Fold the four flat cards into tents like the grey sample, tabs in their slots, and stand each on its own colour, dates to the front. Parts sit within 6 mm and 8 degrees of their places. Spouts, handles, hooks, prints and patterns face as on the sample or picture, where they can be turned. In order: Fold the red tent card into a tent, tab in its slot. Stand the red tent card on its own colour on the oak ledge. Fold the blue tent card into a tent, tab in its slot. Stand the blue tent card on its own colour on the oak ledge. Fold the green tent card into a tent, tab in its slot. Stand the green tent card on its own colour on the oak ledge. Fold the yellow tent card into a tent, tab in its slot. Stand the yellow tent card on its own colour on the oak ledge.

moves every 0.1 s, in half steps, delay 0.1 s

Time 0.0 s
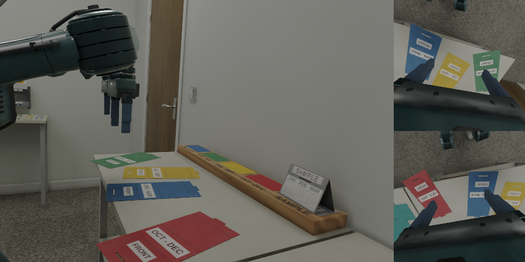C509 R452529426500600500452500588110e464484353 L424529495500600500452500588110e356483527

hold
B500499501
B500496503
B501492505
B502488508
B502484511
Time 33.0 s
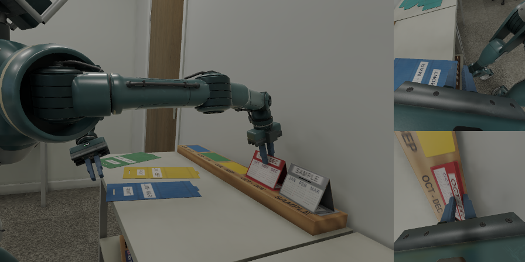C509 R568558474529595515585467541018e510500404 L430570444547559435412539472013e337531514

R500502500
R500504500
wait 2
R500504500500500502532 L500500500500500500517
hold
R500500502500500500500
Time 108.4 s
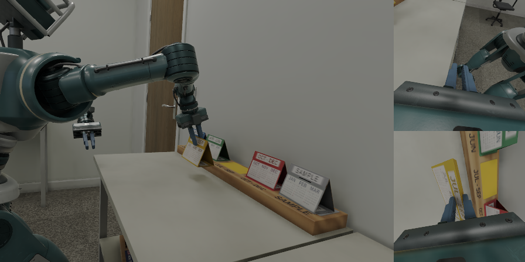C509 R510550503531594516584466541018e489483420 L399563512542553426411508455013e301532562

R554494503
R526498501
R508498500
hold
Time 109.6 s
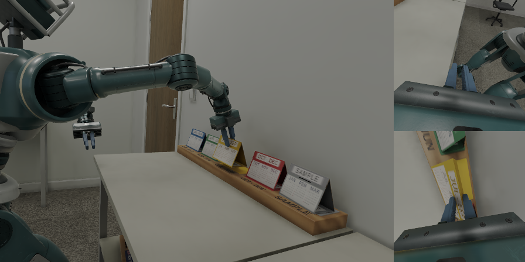C509 R541551511531594516584465541018e489487435 L399563512542553426411508455013e301532562

R538524517
R518526508
R506524502
R500516500
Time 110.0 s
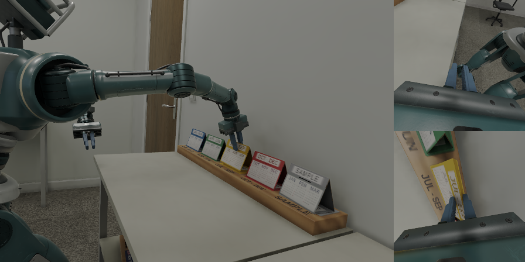C509 R548556514531594516584465541018e488493444 L399563512542553426411508455013e301532562

hold
hold
hold
R500500500500500500532 L500500500500500500517
hold
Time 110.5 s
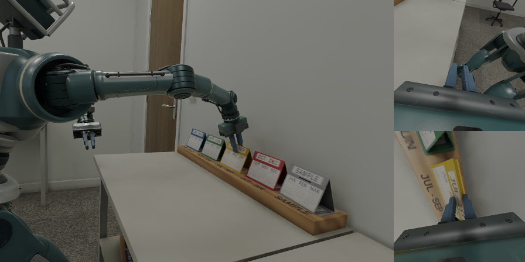C509 R548558514532594516584465541018e489493444 L399563512542553426411508455013e301532562

hold
hold
hold
hold
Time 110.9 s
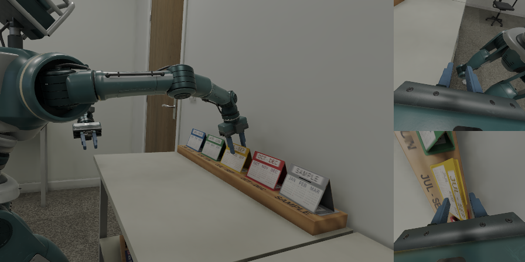C509 R548558514532594516584465541050e489493444 L399563512542553426411508455030e301532562

R496490498
R490472494
R482452490
R474442487
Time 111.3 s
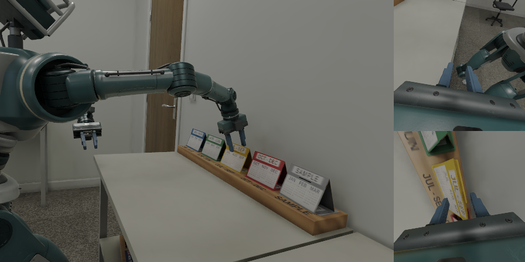C509 R547554513532594516584465541050e489492443 L399563512542553426411508455030e301532562

R458448479498500504500e499460460
R435462469496500508500
R417476462494500510500
R409486458494500510500
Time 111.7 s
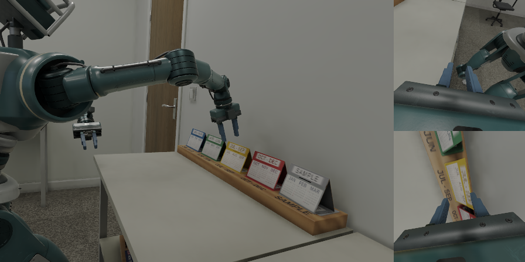C509 R536544508529595514585468541050e489484434 L399563512542553426411508455030e301532562

R417490462494500510500
R431492470494500510500
R454496481
hold
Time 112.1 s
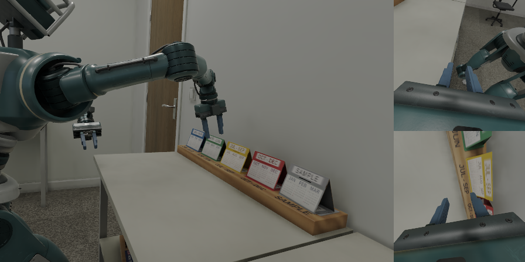C509 R520542501523597511587475542050e489482423 L399563512542553426411508455030e301532562

R496500498
hold
hold
hold
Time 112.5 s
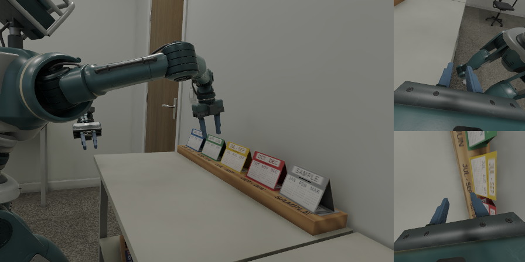C509 R519542501522597511587475542050e489482422 L399563512542553426411508455030e301532562

hold
hold
hold
hold
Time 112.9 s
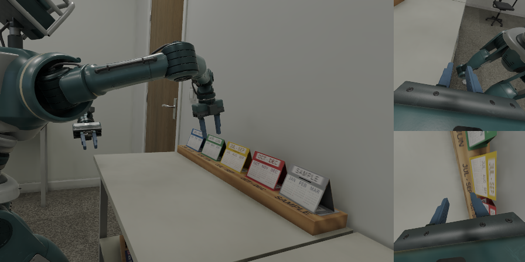C509 R519542501522597511587475542050e489482422 L399563512542553426411508455030e301532562

hold
hold
hold
hold
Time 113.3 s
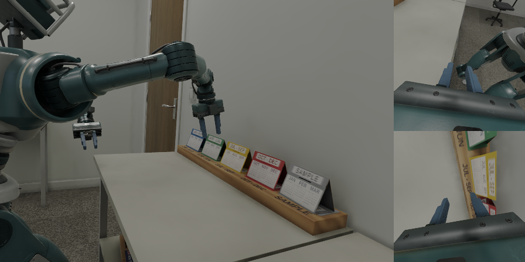C509 R519542501522597511587475542050e489482422 L399563512542553426411508455030e301532562

done
